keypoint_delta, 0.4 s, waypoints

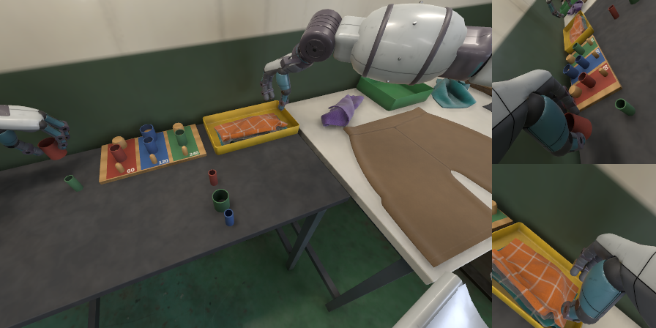R 98 403 645, 0 100 0, -53 0 85, 52, tips 21 22 153, 30 94 154, 6 94 154. L -552 418 434, -12 97 23, -84 3 -55, 36, tips 21 -30 153, 30 -84 154, 5 -88 155. Head -32 49. Camera 531, 0 75 66, 100 0 0

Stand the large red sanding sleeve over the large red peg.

R500500500503501496498501503t500500500i500500500m500499500 L600504578515499513493500491t500493498i500503500m500503499
